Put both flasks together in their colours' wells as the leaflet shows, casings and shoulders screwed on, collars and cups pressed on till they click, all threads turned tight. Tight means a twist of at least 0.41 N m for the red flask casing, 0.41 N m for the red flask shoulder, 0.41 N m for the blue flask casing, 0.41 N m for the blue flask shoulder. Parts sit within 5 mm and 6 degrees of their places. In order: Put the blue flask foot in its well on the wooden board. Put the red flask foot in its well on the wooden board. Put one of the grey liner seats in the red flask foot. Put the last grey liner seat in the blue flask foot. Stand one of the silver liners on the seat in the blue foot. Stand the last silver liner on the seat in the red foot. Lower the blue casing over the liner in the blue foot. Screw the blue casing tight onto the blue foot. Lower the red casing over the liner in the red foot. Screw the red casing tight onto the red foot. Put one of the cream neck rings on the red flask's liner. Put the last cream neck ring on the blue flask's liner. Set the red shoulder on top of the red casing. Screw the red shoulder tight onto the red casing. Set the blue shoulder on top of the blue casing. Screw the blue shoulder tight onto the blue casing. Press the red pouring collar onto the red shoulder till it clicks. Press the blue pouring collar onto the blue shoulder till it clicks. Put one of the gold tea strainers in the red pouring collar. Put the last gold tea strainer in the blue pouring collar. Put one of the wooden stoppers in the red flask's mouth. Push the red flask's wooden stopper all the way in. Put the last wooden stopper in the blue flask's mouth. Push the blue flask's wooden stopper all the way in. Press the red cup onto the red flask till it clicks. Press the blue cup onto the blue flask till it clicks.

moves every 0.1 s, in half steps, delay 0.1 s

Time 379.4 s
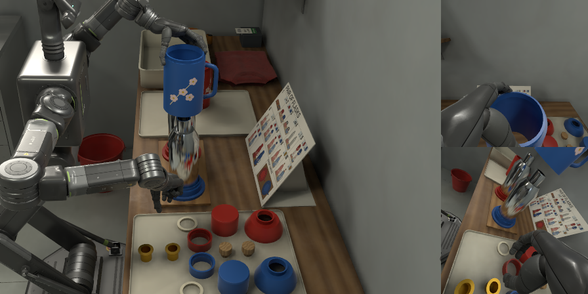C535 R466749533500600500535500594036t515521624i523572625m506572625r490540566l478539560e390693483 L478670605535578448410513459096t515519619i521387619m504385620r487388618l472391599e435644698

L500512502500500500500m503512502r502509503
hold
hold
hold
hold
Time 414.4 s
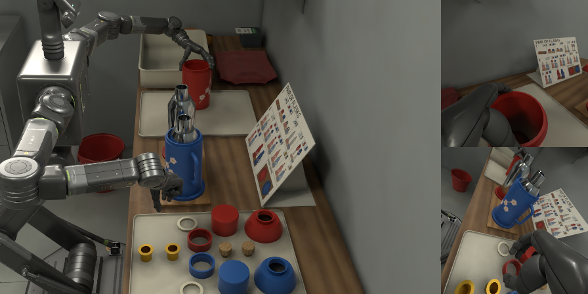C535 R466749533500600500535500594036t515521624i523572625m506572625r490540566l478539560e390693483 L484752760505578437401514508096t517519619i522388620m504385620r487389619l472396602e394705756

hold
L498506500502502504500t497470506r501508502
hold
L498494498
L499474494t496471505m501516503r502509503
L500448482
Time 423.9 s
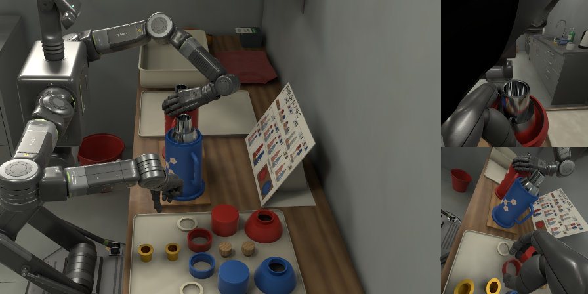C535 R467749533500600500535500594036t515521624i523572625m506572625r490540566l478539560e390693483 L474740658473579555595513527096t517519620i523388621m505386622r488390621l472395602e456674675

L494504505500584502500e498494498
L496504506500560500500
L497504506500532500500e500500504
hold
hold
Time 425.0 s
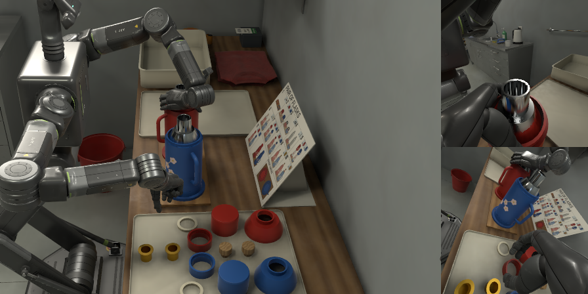C535 R467749533500600500535500594036t515521624i523572625m506572625r490540566l478539560e390694483 L474740658511579560593513466096t518521619i523386619m505384621r488388620l472394601e454670673

L504478504502496498500t499502498i500498498m500497497r500497498l500496497e493482487
L504472504502478498500t501508494i499492493m500492493r500486490l500489490e488472479
L502474502498456498500t498510493i499489492m500490492r501486489e492480481
L502482504486426499500i499491494m499493494r500491492
L503492508472404496500t498503496r500496496e512536597
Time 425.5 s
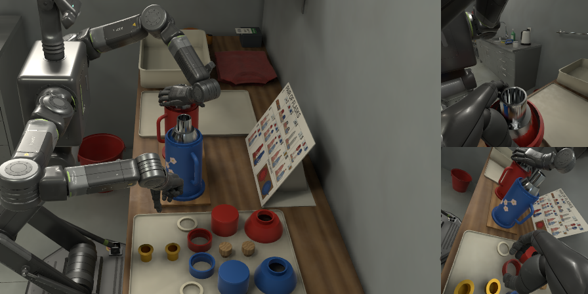C535 R466749533500600500535500594036t515521624i523572625m506572625r490540566l478539560e390694483 L474735659499579561599511487096t516530612i522377612m505375613r488374610l472385594e453667673

L503498516465394489500t500502498r499499499l499496496e505552653
L496500520465390483500l499496496e483552679
L491498515470390477500l499496496e454548685
L487496507474390474500l499496496e428552683
L488496503481390468500l499496495e403542670
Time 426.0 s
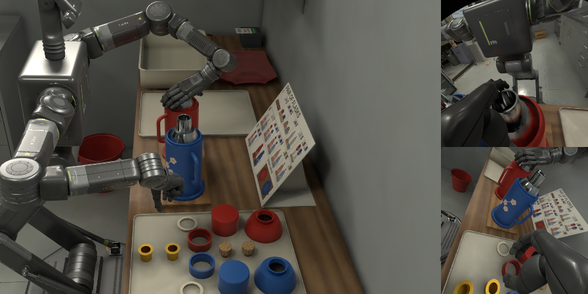C535 R467749534500600500535500594036t515521624i523572625m506572625r490540566l478539560e390693483 L473735660471594518570507571096t515533610i521374611m504373612r487373608l471382591e446679717

L488496501487390465500e387512643
L488498499495392463500e382484612
L488500495499398462500e393470579
L493498493503418468500e422464546
L495498492504438476500e450456518
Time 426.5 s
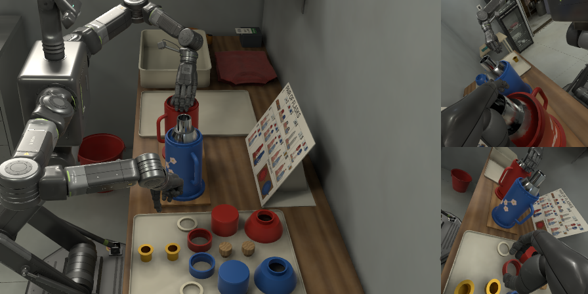C535 R466749533500600500535500594036t515521624i523572625m506572625r490540566l478539560e390693483 L472736659498600497485503599096t515533610i521374611m504373612r487373608l471380590e420676742

L497498494506450482500e470448497
L499500494505452484500
L499500494505452488500e493462487
L498498496503446494500e507490491
L502498498500440498500e520518496
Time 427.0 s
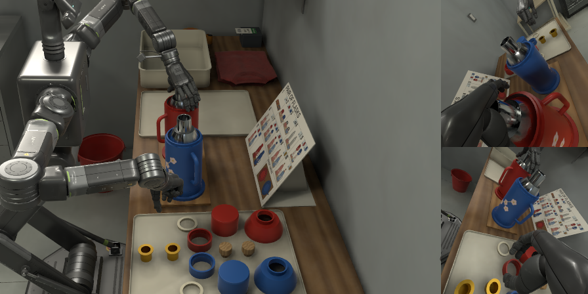C535 R466749533500600500535500594036t515521624i523572625m506572625r490540566l478539560e390694483 L471736657511599505443503582096t515533610i521374611m504373612r487373608l471380590e416666740

L506498497500434500500e535524491
L508500497500424500500
L510498497500414500500
L510498497500406498500
L510498497500398498500e572462404
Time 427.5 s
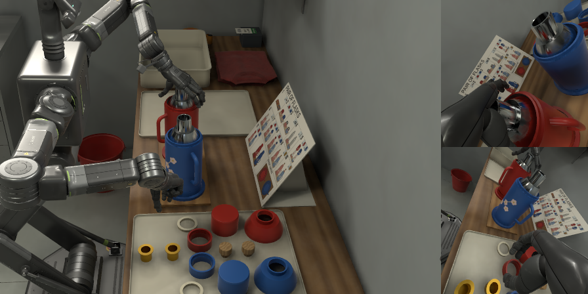C535 R466749533500600500535500594036t515521624i523572625m506572625r490540566l478539560e390694483 L473736657507599510407503536096t515533610i521374611m504373612r487373608l471380590e425667734

L510500501500394500500e567464395
L510498505500392500500e559474397
L509500507502392502500e552488404
L507500509502394502500e543498415
L505500510502394502500e529486418
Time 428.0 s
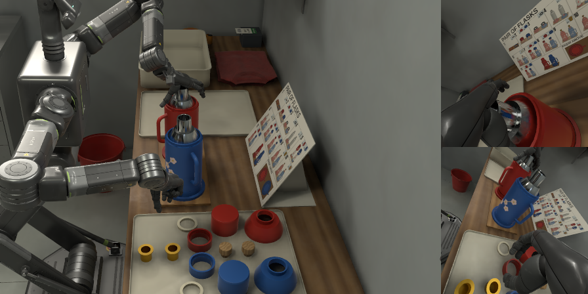C535 R466749533500600500535500594036t515521624i523572625m506572625r490540566l478539560e390694483 L475736656495599511421503438096t515533610i521374611m504373612r487373608l471380590e443661706

L505500510500394502500e515474421
L503498510500394500500e510478433
L501498512500394500500e514502457
L501500510500410500500
L501504510500430500500
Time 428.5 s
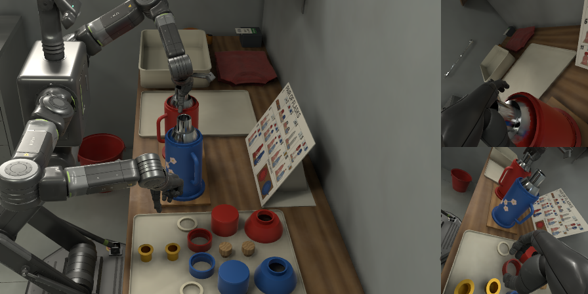C535 R467749533500600500535500594036t515521624i523572625m506572625r490540566l478539560e390693483 L476736658488599503504503400096t515533610i521374611m504373612r487373608l471380590e447659693

L499504506500460500500
L498500504500484500500
hold
L498498502
hold
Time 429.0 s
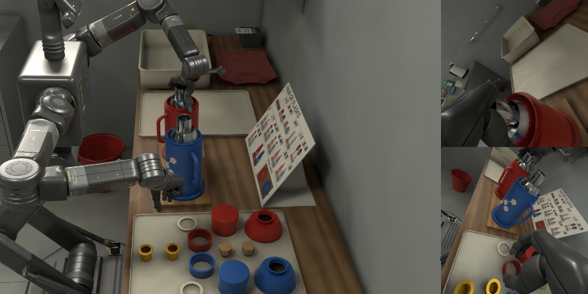C535 R467749533500600500535500594036t515521624i523572625m506572625r490540566l478539560e390693483 L476736659487599500529504405096t515533610i521374611m504373612r487373608l471380590e448660693

L500500502500500500500
Lt500496503i500505503m500505503r500504503l501505505
Lt500491507i500510508m500510508r500510508l501510509
L498500500t500488508i500512509m500512509r500512509l500512510
L498502500t500490506i500512508m500512508r500512508l500511508
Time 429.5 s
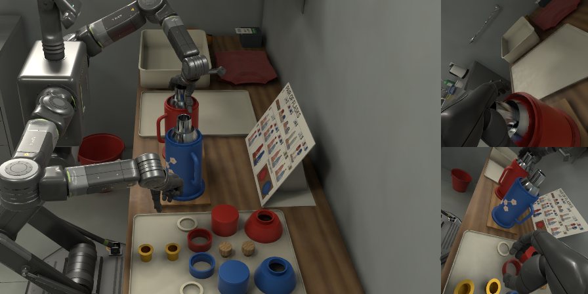C535 R467749533500600500535500594036t515521624i523572625m506572625r490540566l478539560e390693483 L476737659487599500529504404096t515525616i521383618m504382619r487381615l472389598e448660693

Li500513507m500513507r500513507l500509506
L500502504t500497502i500512505m500513504r500513505
L500500502500506500500t500496502i500505502m500500499r500507503
L500502498498526500500t500498501m500501500r500502501
L501502494498552500500t499494501i500504502m500501501
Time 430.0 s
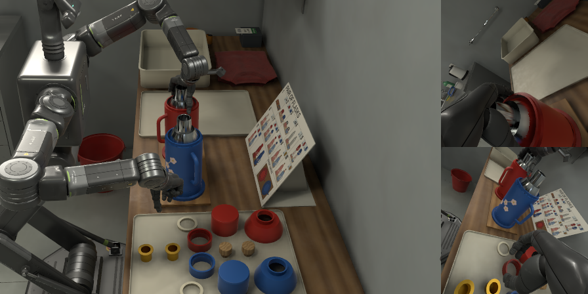C535 R466749533500600500535500594036t515521624i523572625m506572625r490540566l478539560e390693483 L476737659487599501522504403096t516520619i521392623m504390623r487394621l472398604e448660692

L499502494498580500500t498498500i500505502r501500500e488480505
L497502492498600500500t498497500i500508503m501506502l500502501
L495502492498608500500t498496501
L493504491498612500500r500502500e474482544
L491504493500612500500t500496502i500507503e469486558
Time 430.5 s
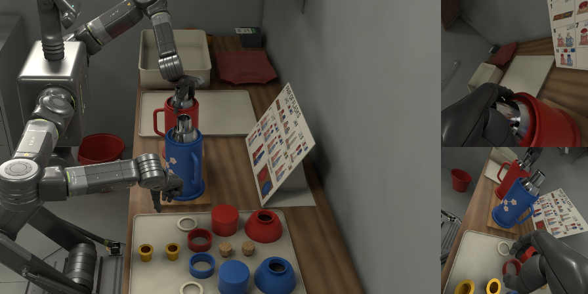C535 R466749533500600500535500594036t515521624i523572625m506572625r490540566l478539560e390693483 L476737657492599510442504419096t515519619i521393624m504392625r488394621l472400605e443655699

L488504495500610502500t500495502i500508503m500505501e464494573
L488506497500612502500t499493502r500502501e458506589
L486506499498612502500t499492502i500508503e449516602
L486506503498612500500t498490502i500510503m500506501l500501500e440530609
L486506505500608500500e435538605
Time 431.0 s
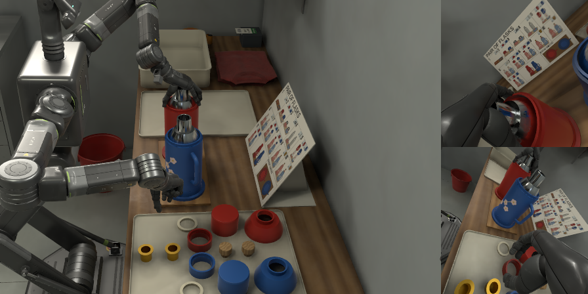C535 R466749533500600500535500594036t515521624i523572625m506572625r490540566l478539560e390693483 L474737655504599512400503503096t517517620i521393624m504393625r488395622l472401605e431657722

L487506507500600500500t497489502i500512503m501507501e436540591
L489508509500590502500e442522565
L491508509500580502500t497488503i500513504m501508501e452508542
L493508509500568502500t496487503i499514504r500502500e466506527
L495508510500560502500
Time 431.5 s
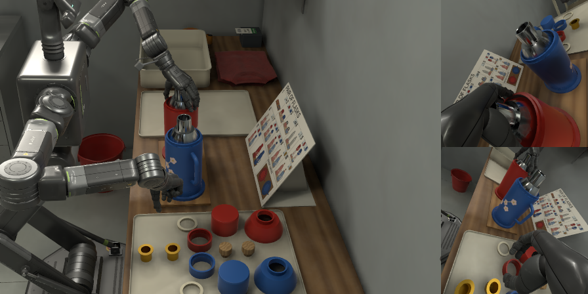C535 R466749533500600500535500594036t515521624i523572625m506572625r490540566l478539560e390694483 L472737656511599506430503572096t516517620i521394624m504393625r488395622l472401605e417661737

L497508512500558500500t497485503i499515504m501509501e492542527
L497508512500560500500r500503501e501574536
L499508512500564502500e509588533
L499508512498566502500e516592521
L501508512498570502500e523576508
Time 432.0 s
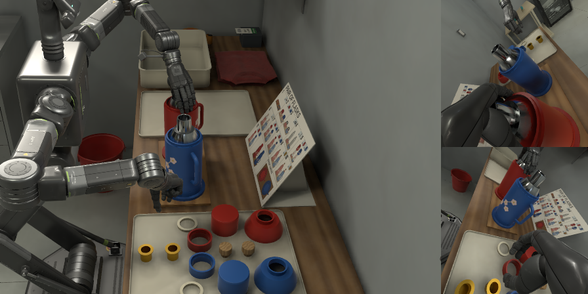C535 R466749533500600500535500594036t515521624i523572625m506572625r490540566l478539560e390694483 L471737657513599500477503597096t516516621i521394624m504393625r487395622l472401605e418677744

L503508514500582500500
L503508514500594500500
L505508514500604502500
L509508515500608502500e573520444
L511508513500610500500e578506430
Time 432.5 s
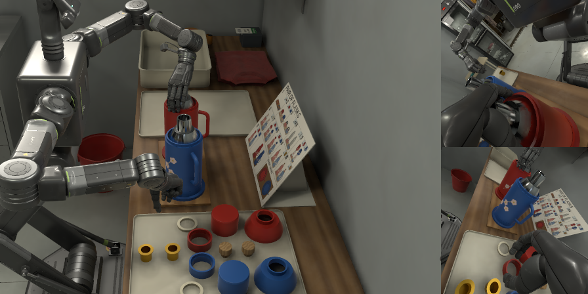C535 R466749533500600500535500594036t515521624i523572625m506572625r490540566l478539560e390693483 L471737659508599490557503582096t515516621i521394624m504393625r487395622l472401605e431687736

L511508511500612500500e575506422
L511508507502612500500e569506418
L512508505502606502500e561504417
L510508503502586502500t498487502m501510501r501503501e546500430
L508506503500564502500e531494448
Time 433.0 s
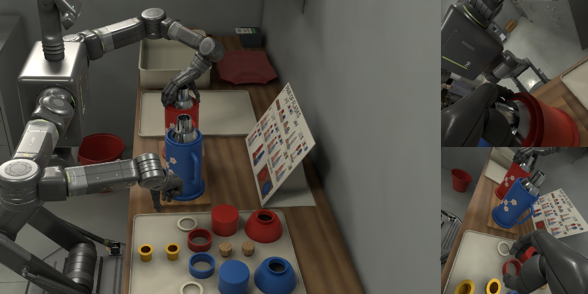C535 R466749533500600500535500594036t515521624i523572625m506572625r490540566l478539560e390694483 L473737660498599487599503511096t515516621i521394624m504393625r487395622l472401605e445688721

L504506502500534500500e514490473
hold
L502506502
hold
Lt499491502i499511503m500507501r500502501l500501501
L502504502t500498500i500503501m500502500r500501500l500500501
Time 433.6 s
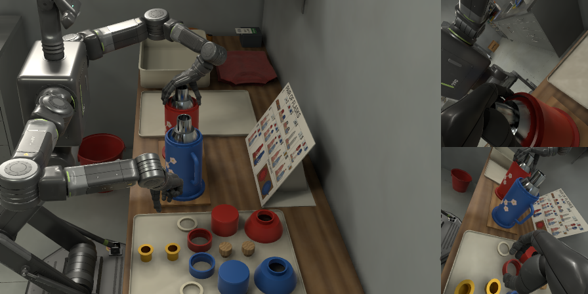C535 R466749533500600500535500594036t515521624i523572625m506572625r490540566l478539560e390694483 L473737660496599488599503490096t515516621i521394624m504393625r488395622l472401605e448686714

L502502502t500501500i500499500m500499500r500499500l500499500
L502500500t500501499i500499499m500499499r500499499l500498498
L500498500500496500500t500502499i500499499m500498499r500498499l500496498
L498496502500476500500t500502498i500498498m500498498r500497499
L496496502500452500500t500505497i500488493m500492495r500491495l500494496
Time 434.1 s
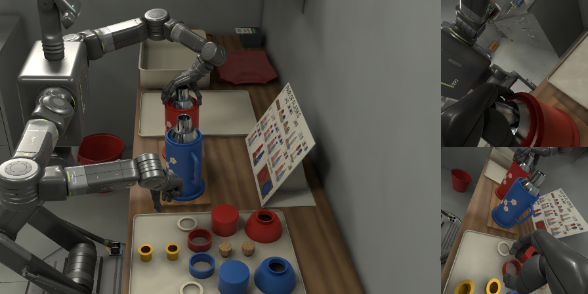C535 R467749533500600500535500594036t515521624i523572625m506572625r490540566l478539560e390694483 L474737660496599488600503491096t515518619i521392623m504390624r488393621l472401605e448686714

Re500500500 L492498501500424500500t502511494i500482488m500488492r500487492l499486490e465498555
L490498501500402500500t499509495i500482486r500488492l500487491e448498574
L488498501498394500500t499505497i500491492e435496581
L488498497498390500500i500500499l500495496e427496580
L490498495498390500500r500499499l499495495e424490572
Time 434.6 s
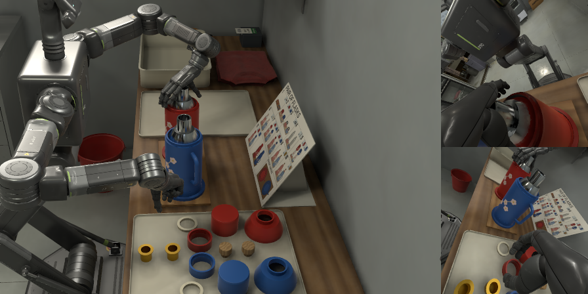C535 R467749533500600500535500594036t515521624i523572625m506572625r490540566l478539560e390693483 L472737660504599489582503557096t515529614i521375611m504378616r487379613l472386595e438686729

L493498493498390500500r500499499e424486562
L495498492500392500500i500502501e430474548
L497498492500398498500e439460533
L499498492498414498500e454452516
L501496494498426498500e470448503
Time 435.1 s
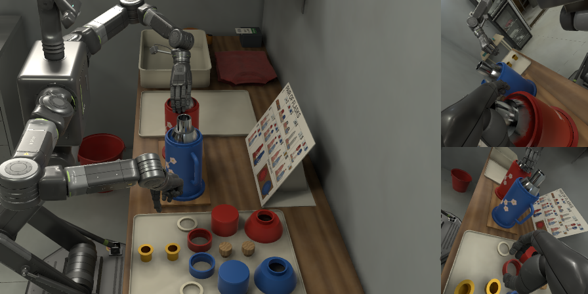C535 R466749533500600500535500594036t515521624i523572625m506572625r490540566l478539560e390694483 L471737658512599499492502600096t515528614i521378613m504378615r487377611l472384593e418677743

L500500496500434500500
L500500496500436500500
L501500494498438500500e503474486
L502498496498438500500e515504491
L504498496500434500500e531526491
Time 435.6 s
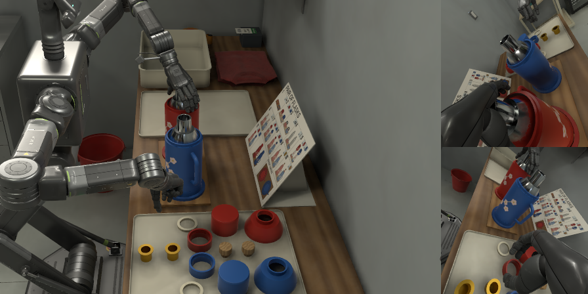C535 R466749533500600500535500594036t515521624i523572625m506572625r490540566l478539560e390694483 L471737657511599505438503579096t515528614i521378614m504378615r487377611l472384593e417669741

L508498499500422500500
L510500497500410500500
L512498497500400498500
L510498497500394498500
L512498501500392500500e573470398
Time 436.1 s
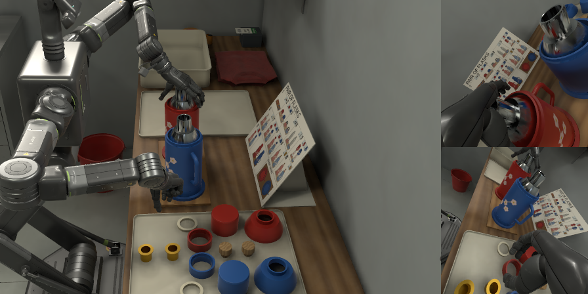C535 R466749533500600500535500594036t515521624i523572625m506572625r490540566l478539560e390694483 L473737656505599511401503513096t515528614i521378614m504378615r487377611l472384593e433667727

L510500503500390500500e565476395
L509500507502390500500e557486400
L507500509502392502500e540482407
L507498509502390502500e522462406
L505498510502390500500e513464415
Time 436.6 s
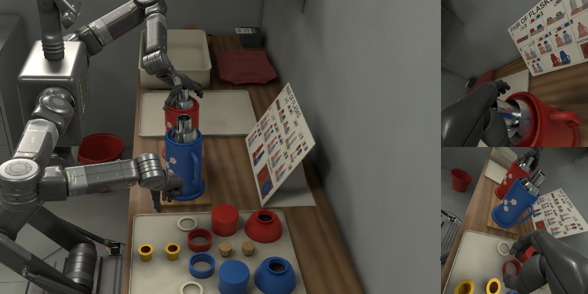C535 R467749533500600500535500594036t515521624i523572625m506572625r490540566l478539560e390694483 L475737657493599510434503425096t515528614i521378614m504378615r487377611l472384593e445661702

L503496510500392500500e511484439
L501498512500392500500e515508463
L501502512500410500500e516520481
L501504510500432500500e513520493
L499504506500462500500e506510497
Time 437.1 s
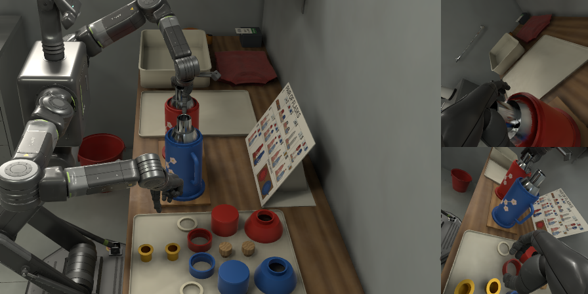C535 R467749533500600500535500594036t515521624i523572625m506572625r490540566l478539560e390694483 L476737658488599501518504402096t515528614i521378614m504378615r487377611l472384593e448662694

L498500504500486500500
hold
hold
hold
L500500502
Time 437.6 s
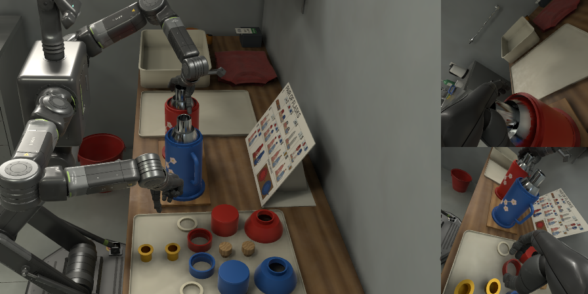C535 R467749533500600500535500594036t515521624i523572625m506572625r490540566l478539560e390694483 L476737659487599500529504404096t515528614i521378614m504378615r487377611l472384593e449662693

Lt500496503i500503503m500505504r500504503l500505504
L500500500t500490506i500509507m500511507r500510507l500510508
L500502500t501488507i500512508m500513508r500512508l500511508
Li500514508m500513506r500512507l500509506
L500502502t500497502i500513506m500512504r500512504
Lt500501499i500501500m500499499r500504502l500498499
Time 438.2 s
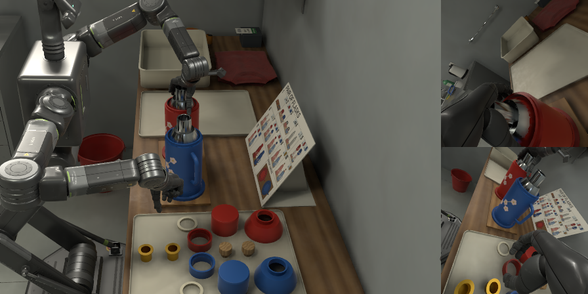C535 R467749533500600500535500594036t515521624i523572625m506572625r490540566l478539560e390694483 L476737658487599500529504404096t515520620i521391623m504391624r487391620l472399604e449662693

L498504500500508500500t500499498
L498504498498528500500t500496500i500501500m501503501
L500500496498554500500t499489504i500507503m501507502r500506500l500503502
L499500494500584500500i500509504m501508503r500508500l500505503
L497502492500604500500r500502501e483476517
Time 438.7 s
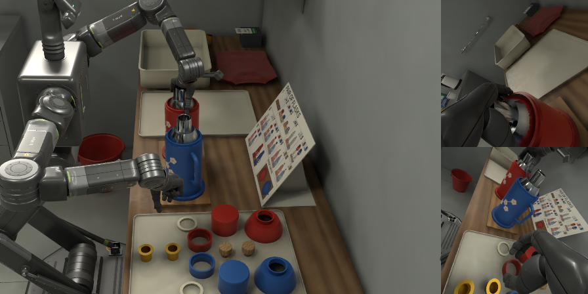C535 R467749533500600500535500594036t515521624i523572625m506572625r490540566l478539560e390694483 L476738658488599503503504400096t516519619i521392623m504391624r487395621l472398603e448660694

L495504492500612500500r500503501e477474530
L493506493500612500500t499492502m500507501e474480546
L490506495500614502500t499491502i500508503r500502501e468488564
L488506497500614500500e463500577
L486506499500614500500t499489502i500510503m501508501r501503501e454506590
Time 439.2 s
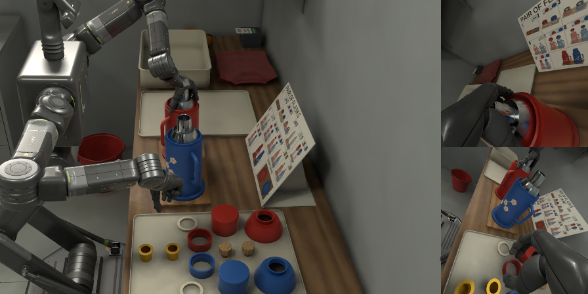C535 R466749533500600500535500594036t515521624i523572625m506572625r490540566l478539560e390694483 L475737656495599511418503442096t516517621i521392623m503391625r487395621l472401605e440656708

L486506501500616500500e445518602
L486508503500614500500t498488502i500511503m501509501r501502501e439534605
L486506505500610498500t498487503i500512504m501510501r500503501e433540603
L487506507500596498500e437536583
L489508509500588500500t498486503i500513504e443518557
